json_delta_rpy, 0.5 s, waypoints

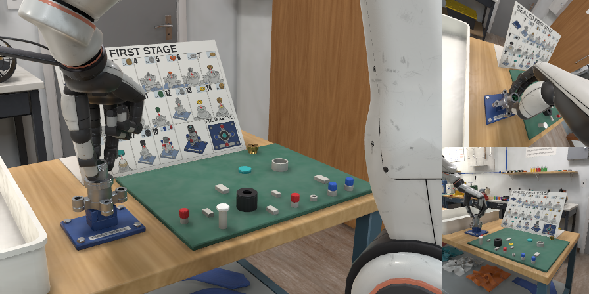R 621 52 123, 2 1 -100, 74 -67 1, 23, tips 21 45 176, 34 88 178, 9 90 178, -14 59 80, -31 59 73. Base. Camera -97 340 406, 75 -57 -32, -61 -79 0

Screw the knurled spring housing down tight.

{"arm": {"position": {"x": 0.9, "y": -0.1, "z": 0.1}, "rotation": {"roll": 0.0, "pitch": 0.9, "yaw": -45.8}, "grip": 0.05, "thumb": {"thumb_x": 2.0, "thumb_y": 22.5, "thumb_z": -7.5}, "index": {"index_x": -2.0, "index_y": -10.5, "index_z": -4.0}, "middle": {"middle_x": -0.5, "middle_y": -11.5, "middle_z": -5.0}, "ring": {"ring_x": -0.9, "ring_y": 2.3, "ring_z": -1.1}, "little": {"little_x": 0.3, "little_y": 0.5, "little_z": -0.6}}}
